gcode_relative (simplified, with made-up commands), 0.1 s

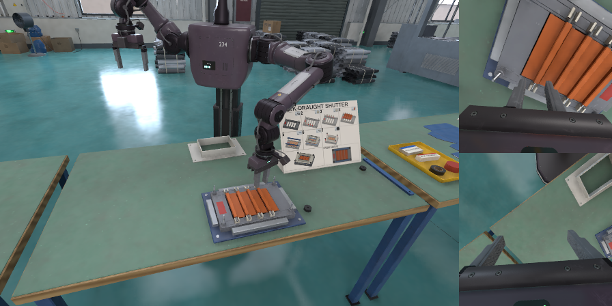R 344 -294 1213, 0 0 -100, 0 100 0, 110. L 516 299 877, 0 1 -100, 79 -62 -1, 33. Base. Camera 1224 346 1449, -82 -20 -54, -26 97 3

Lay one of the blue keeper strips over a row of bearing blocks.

T1 G91 G1 X1.3 Y1.1 Z-0.1
T2 G91 G1 X0.9 Y0.8 Z-0.8
M100 (base) -4.4 -2.7 0.0
